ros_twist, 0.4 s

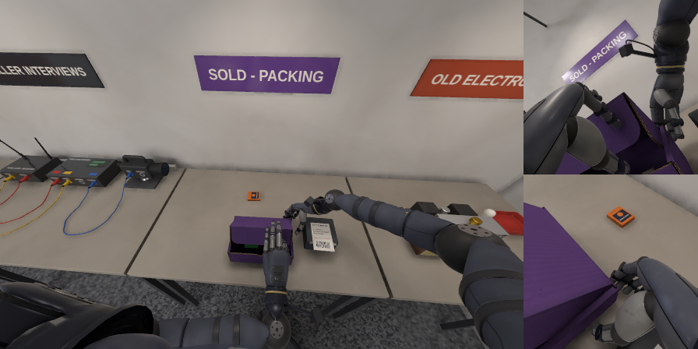R 526 -6 67, -49 25 -84, 72 66 -23, 60, tips 15 9 124, 21 84 125, 4 84 125, -12 85 122, -28 87 109. L 400 24 153, 84 16 -51, -51 -9 -86, 74, tips 9 4 124, 21 -52 126, 4 -117 126, -14 -120 118, -31 -111 98. Base. Camera 129 20 728, 70 18 -69, 25 -97 0

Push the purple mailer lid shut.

right_twist: {linear: {x: 0.000, y: 0.000, z: 0.000}, angular: {x: 0.00, y: 0.00, z: 0.00}}
right_gripper: {position: 0.057}
right_thumb: {thumb_x: 0.000, thumb_y: 0.000, thumb_z: 0.000}
right_index: {index_x: 0.000, index_y: 0.000, index_z: 0.000}
right_middle: {middle_x: 0.000, middle_y: 0.000, middle_z: 0.000}
right_ring: {ring_x: 0.000, ring_y: 0.000, ring_z: 0.000}
right_little: {little_x: 0.000, little_y: 0.000, little_z: 0.000}
left_twist: {linear: {x: -0.018, y: -0.003, z: -0.065}, angular: {x: -0.14, y: 0.66, z: 0.00}}
left_gripper: {position: 0.075}
left_thumb: {thumb_x: 0.000, thumb_y: 0.000, thumb_z: 0.000}
left_index: {index_x: 0.000, index_y: 0.000, index_z: 0.000}
left_middle: {middle_x: 0.000, middle_y: -0.005, middle_z: -0.003}
left_ring: {ring_x: 0.000, ring_y: 0.000, ring_z: 0.000}
left_little: {little_x: 0.000, little_y: 0.001, little_z: 0.001}
cmd_vel: {linear: {x: 0.000, y: 0.000}, angular: {z: 0.000}}
